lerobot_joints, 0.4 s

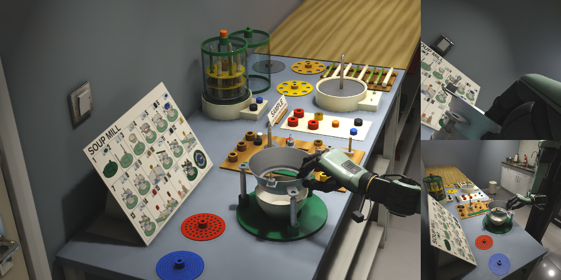R joints -57 -17 132 -80 -75 65, 464 157 142, 75 -18 -64, 60 -20 77, 0, tips 20 50 147, 31 66 150, 8 67 150, -14 51 67. Torso joints 624. Base. Camera -66 1457 1059, 46 -74 -49, -87 -50 -6
{"j1.pos": -57.1, "j2.pos": -16.6, "j3.pos": 132.4, "j4.pos": -79.9, "j5.pos": -75.4, "j6.pos": 64.8, "grip.pos": 0, "thumb_x.pos": 20.1, "thumb_y.pos": 50.5, "thumb_z.pos": 147.2, "index_x.pos": 30.9, "index_y.pos": 65.6, "index_z.pos": 150.1, "middle_x.pos": 8.0, "middle_y.pos": 66.6, "middle_z.pos": 149.8, "ring_x.pos": -13.6, "ring_y.pos": 51.4, "ring_z.pos": 67.5, "t1.pos": 624.4, "forward.pos": 0.0, "left.pos": 0.0, "turn_left.pos": 0.0}

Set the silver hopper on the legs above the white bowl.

{"j1.pos": -57.0, "j2.pos": -17.2, "j3.pos": 130.7, "j4.pos": -80.9, "j5.pos": -74.8, "j6.pos": 67.3, "grip.pos": 0, "thumb_x.pos": 29.2, "thumb_y.pos": 85.6, "thumb_z.pos": 129.2, "index_x.pos": 24.8, "index_y.pos": 39.4, "index_z.pos": 137.0, "middle_x.pos": 6.3, "middle_y.pos": 44.6, "middle_z.pos": 135.8, "ring_x.pos": -13.6, "ring_y.pos": 51.0, "ring_z.pos": 67.7, "t1.pos": 624.5, "forward.pos": -0.1, "left.pos": 0.0, "turn_left.pos": 0.0}
